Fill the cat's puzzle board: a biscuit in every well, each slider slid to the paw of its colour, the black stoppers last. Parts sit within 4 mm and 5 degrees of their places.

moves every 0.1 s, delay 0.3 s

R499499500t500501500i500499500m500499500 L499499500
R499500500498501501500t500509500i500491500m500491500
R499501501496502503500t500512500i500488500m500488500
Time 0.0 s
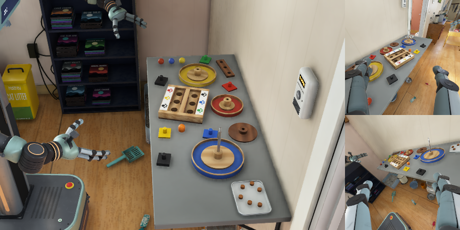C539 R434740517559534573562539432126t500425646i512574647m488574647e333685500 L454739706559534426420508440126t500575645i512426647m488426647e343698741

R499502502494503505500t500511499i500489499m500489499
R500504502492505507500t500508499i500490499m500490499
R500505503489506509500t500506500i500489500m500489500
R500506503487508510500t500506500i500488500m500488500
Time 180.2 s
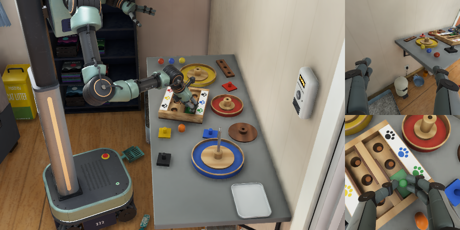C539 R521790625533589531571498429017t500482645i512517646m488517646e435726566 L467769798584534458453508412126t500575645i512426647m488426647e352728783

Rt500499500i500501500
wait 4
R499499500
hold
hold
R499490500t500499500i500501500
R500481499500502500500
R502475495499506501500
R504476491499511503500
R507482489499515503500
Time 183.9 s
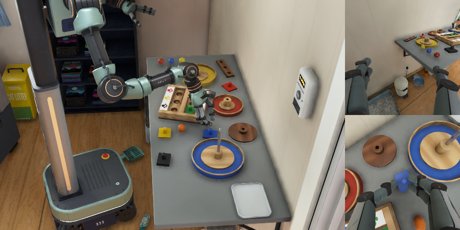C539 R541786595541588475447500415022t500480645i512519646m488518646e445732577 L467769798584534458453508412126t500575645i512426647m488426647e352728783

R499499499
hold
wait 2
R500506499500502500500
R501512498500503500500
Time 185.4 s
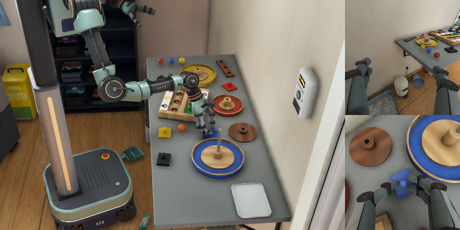C539 R542796594540587473444500417022t500480645i512519646m488518646e444736582 L467769798584534458453508412126t500575645i512426647m488426647e352728783

Rt500504500i500496500
Rt500504500m500495500
Rt500504500i500496500m500495500
Rt500504500i500496500m500495500
Rt500499500i500496500m500498500
Rt500501500i500499500
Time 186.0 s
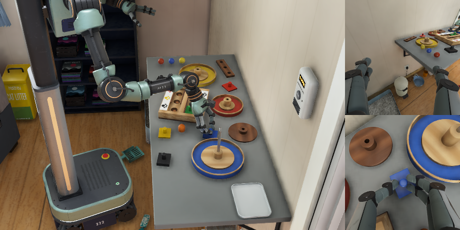C539 R542796594540587473444500417015t500483645i512516646m488515646e444737583 L467769798584534458453508412126t500575645i512426647m488426647e352728783

Rt500505498i500498499m500496498
Rt500510496i500496498m500494497
Rt500508497
Rt500508497i500495498
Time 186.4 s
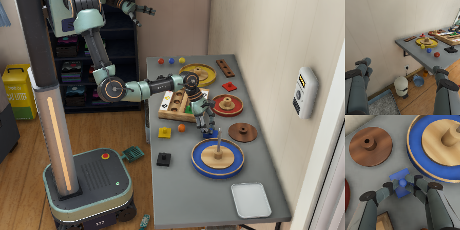C539 R542796594540587473444500417012t500484646i512513647m488513647e444737583 L467769798584534458453508412126t500575645i512426647m488426647e352728783

Rm500494498
hold
hold
R499489499t500508497i500494498
R499479500
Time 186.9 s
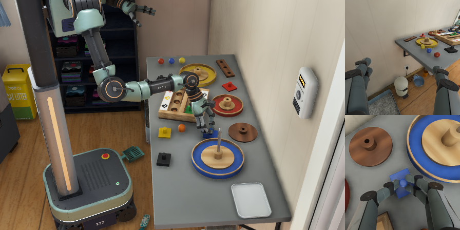C539 R542796594540587473444500417010t500486645i512513646m488512646e444737583 L467769798584534458453508412126t500575645i512426647m488426647e352728783

R498468503500497501500
R497464509500493502500
R495466515499488503500
R494475521499484504500
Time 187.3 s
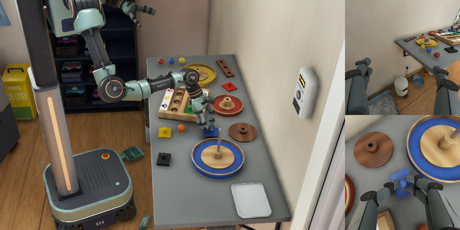C539 R542791594540587473445500417010t500486645i512513646m488512646e444735581 L467769798584534458453508412126t500575645i512426647m488426647e352728783

R493483524499482504500
R493488524498481503500
R493492525498480503500
R493494524498481502500
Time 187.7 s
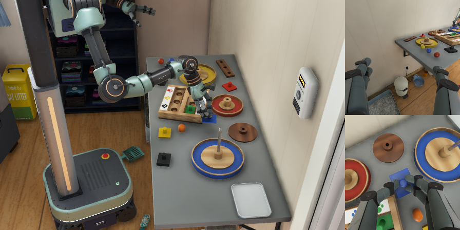C539 R540779601541589479461496408010t500486645i512513646m488512646e446731576 L467769798584534458453508412126t500575645i512426647m488426647e352728783

R493494525499481502500
R492495524499481502500
R492495525499480502500
R492496525498480501500
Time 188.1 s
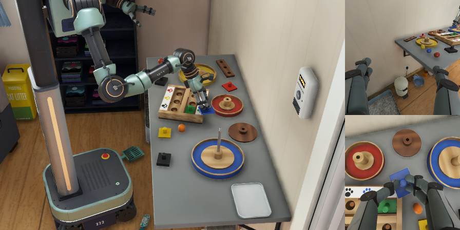C539 R538775612542590488488493401010t500486645i512513646m488512646e445733578 L467769798584534458453508412126t500575645i512426647m488426647e352728783

R493496525498481501500
R492496526498481501500
R493496526498481501500
R493496526498480500500
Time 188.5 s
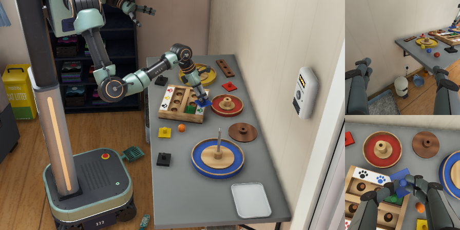C539 R535774623542591498516490402010t500486645i512513646m488512646e444736582 L467769798584534458453508412126t500575645i512426647m488426647e352728783

R493496525499480500500
R492496525499481500500
R492497526499481500500
R492498526499480499500
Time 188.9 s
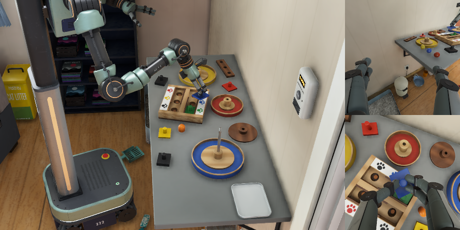C539 R532773634540591506542488410010t500486645i512513646m488512646e444740589 L467769798584534458453508412126t500575645i512426647m488426647e352728783

R493500525499481499500
R493503524499482499500
R493508522499483499500
R494512519499485498500
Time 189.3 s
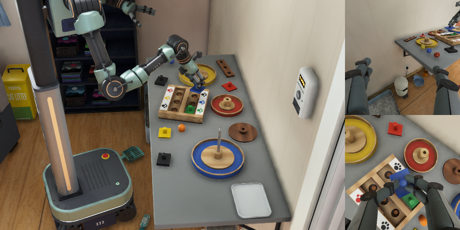C539 R529772645538591516565486425010t500486645i512513646m488512646e442744596 L467769798584534458453508412126t500575645i512426647m488426647e352728783

R496518513500490499500
R497522507500494499500
R498519502
R499514500
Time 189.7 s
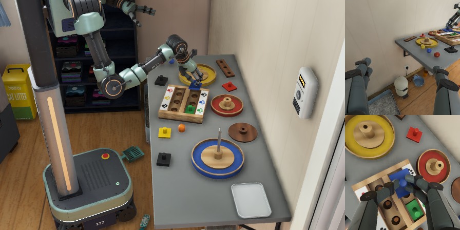C539 R527776654535591522580483442010t500486645i512513646m488512646e440747605 L467769798584534458453508412126t500575645i512426647m488426647e352728783

R500506499
R499502499
hold
hold
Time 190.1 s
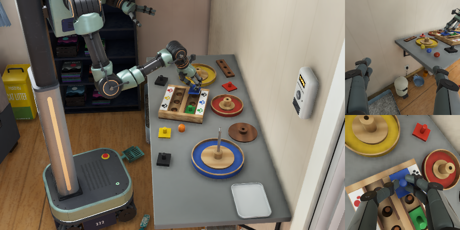C539 R527783656535591523582483445010t500486645i512513646m488512646e437748607 L467769798584534458453508412126t500575645i512426647m488426647e352728783

hold
R500500499501499499500
R500503499502498498500
R499505498502498498500
R498504499501499498500
R498502500501499499500
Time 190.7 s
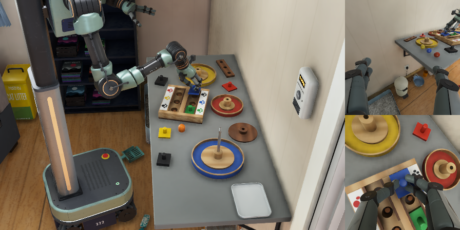C539 R527784656536590525582483445010t500486645i512513646m488512646e436748606 L467769798584534458453508412126t500575645i512426647m488426647e352728783

R499503500503500501500
R500504498505501504500
R501505497506501505500
R501504497506500505500
